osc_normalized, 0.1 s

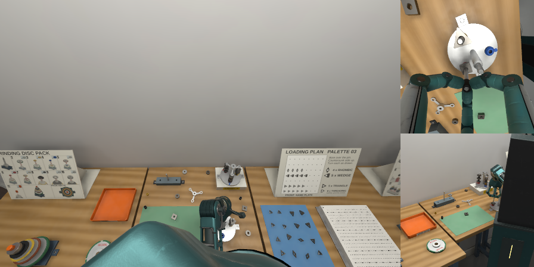R 282 165 935, -3 -1 -100, -100 -1 3, 9, tips 0 -15 135, 11 7 136, -9 5 136. Base. Head 50 46. Camera 82 62 1729, 45 53 -72, 76 -65 0

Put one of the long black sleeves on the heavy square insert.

[0.001, 0.001, -0.075, 0.000, 0.000, 0.000, 1.00, 0.000, 0.000, 0.000, 0.000, 0.000, 0.000, 0.000, 0.000, 0.000, 0.000, 0.000, 0.000, 0.000, 0.000]
